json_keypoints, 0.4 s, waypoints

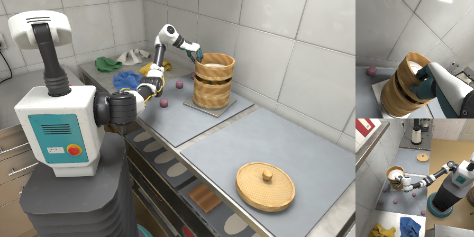R 566 -516 250, 0 -30 -95, -9 -95 29, 0, tips 16 40 124, 21 58 126, 3 52 124, -13 50 122, -29 53 110. Base. Camera -687 -331 759, 81 -5 -58, -6 -100 1
{"arm": {"points": [564.9, -480.7, 364.6, 566.4, -506.8, 247.1, 564.6, -525.9, 253.0], "thumb": [15.5, 39.9, 124.1], "index": [20.6, 57.6, 125.7], "middle": [3.4, 52.5, 124.5], "ring": [-12.7, 50.3, 121.7], "little": [-28.6, 53.1, 109.5]}, "base": [0.0, 0.0, 0.000]}

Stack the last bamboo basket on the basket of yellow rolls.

{"arm": {"points": [559.9, -477.9, 349.5, 561.9, -504.6, 232.1, 560.0, -523.5, 238.1], "thumb": [12.5, 74.2, 105.9], "index": [19.3, 31.7, 112.8], "middle": [4.2, 46.9, 121.5], "ring": [-11.5, 45.9, 119.3], "little": [-27.3, 51.2, 109.2]}, "base": [0.1, 0.1, 0.001]}
